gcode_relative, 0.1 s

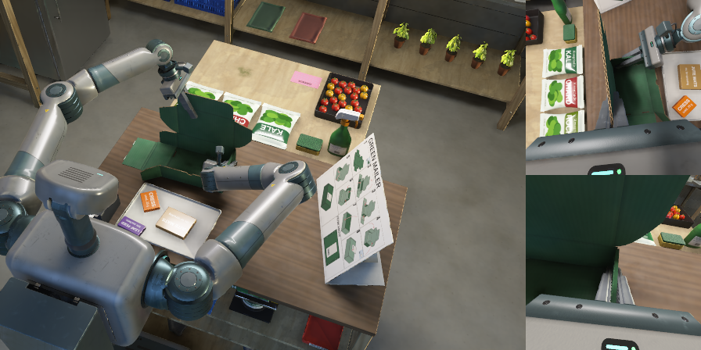R 749 -97 29, 80 3 -60, 4 -100 0, 9. L 776 59 199, 1 -43 -90, -100 -4 0, 3. Base. Camera -430 -503 1529, 61 15 -78, 32 -95 7

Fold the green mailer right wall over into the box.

T1 G91 G1 X-0.1 Y0.0 Z-2.2 A0.0 B0.0 C0.0 S6.6
T2 G91 G1 X0.0 Y0.0 Z0.0 A0.0 B0.0 C0.0 S0.1
